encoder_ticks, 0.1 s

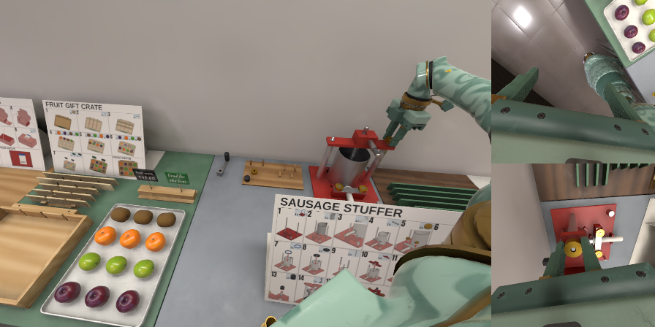R joints 81 83 -81 50 -121 105 51, 339 -726 228, 0 2 -100, -89 45 1, 26. L joints 137 96 -113 124 151 -139 83, 300 443 342, 1 0 -100, 0 -100 0, 110. Torso joints 405. Base. Camera 115 -41 627, 63 -36 -69, -49 -87 0
2971,2988,1131,2613,668,3241,2625,26,3606,3138,767,3457,3770,466,2997,110,405,0,0,2048

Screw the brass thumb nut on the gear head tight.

2954,2986,1156,2613,654,3249,2970,20,3606,3138,767,3457,3770,467,2997,110,405,0,0,2048
